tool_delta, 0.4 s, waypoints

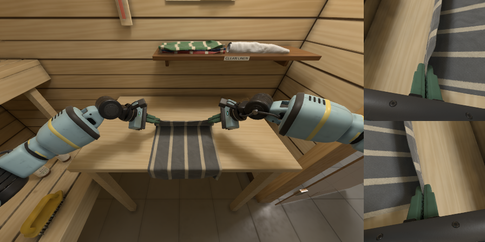R 137 376 422, -56 70 45, 1 -53 85, 2. L -117 379 423, 64 66 40, -1 53 -85, 2. Base. Head 0 42. Camera 1261, 0 67 74, 100 0 0

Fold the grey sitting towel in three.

R503456494492499494498 L505545494509500507498 B500500500 E499500
